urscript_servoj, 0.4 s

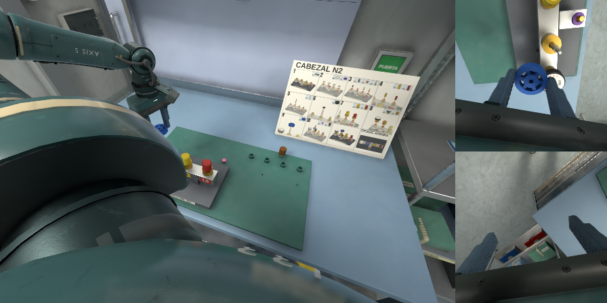R joints 117 56 -93 121 -68 98 -114, 358 -214 330, 0 0 -100, 0 100 0, 110. L joints 40 116 -63 110 -77 67 -86, 251 555 176, -1 1 -100, -99 -14 1, 47. Torso joints 489. Base. Head 47 46. Camera 84 59 558, 47 51 -72, 73 -68 0
servoj([2.0335, 0.9820, -1.6301, 2.1085, -1.1811, 1.7171, -1.9937]) # right
rq_move(0) # right
servoj([0.7044, 2.0267, -1.0946, 1.9210, -1.3523, 1.1610, -1.4938]) # left
rq_move(146) # left
set_torso([0.489])
set_base([0.000, 0.000, 0.0000])
set_head([0.8233, 0.7989])

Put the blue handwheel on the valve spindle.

servoj([0.7311, 2.1300, -1.1099, 2.0526, -1.3241, 1.1504, -1.4627]) # left
rq_move(165) # left
set_base([0.000, 0.000, -0.0001])
